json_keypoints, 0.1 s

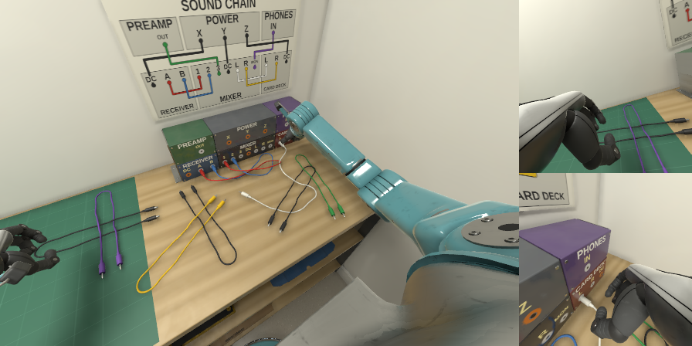R 622 -456 71, 48 20 -85, 13 -98 -15, 12, tips 17 28 107, 17 66 108, 6 43 74. L 525 242 119, 38 -28 -88, -90 -32 -29, 12, tips 17 -28 107, 17 -66 108, 6 -44 74. Base. Head -31 45. Camera 151 -42 512, 61 -36 -71, -52 -86 0
{"right": {"points": [564.6, -479.3, 173.2, 620.2, -440.0, 73.1, 624.5, -471.2, 68.3], "thumb": [17.3, 27.8, 106.7], "index": [17.3, 65.8, 107.9], "middle": [6.1, 43.4, 74.3]}, "left": {"points": [479.6, 276.1, 224.4, 511.0, 237.0, 114.2, 539.8, 247.1, 123.4], "thumb": [17.5, -28.1, 106.7], "index": [17.5, -66.2, 107.8], "middle": [6.0, -43.6, 73.8]}, "base": [0.0, 0.0, 0.000], "head": [-0.542, 0.785]}

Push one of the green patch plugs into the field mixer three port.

{"right": {"points": [542.3, -487.2, 173.6, 588.2, -436.3, 73.8, 600.1, -465.6, 69.4], "thumb": [17.4, 27.9, 106.7], "index": [17.2, 65.6, 107.8], "middle": [6.1, 43.6, 74.6]}, "left": {"points": [479.5, 275.5, 224.9, 511.0, 236.6, 114.7, 539.7, 246.7, 123.9], "thumb": [16.7, -28.0, 106.7], "index": [17.1, -66.4, 107.6], "middle": [5.7, -43.9, 73.8]}, "base": [0.1, 0.0, 0.000], "head": [-0.539, 0.785]}
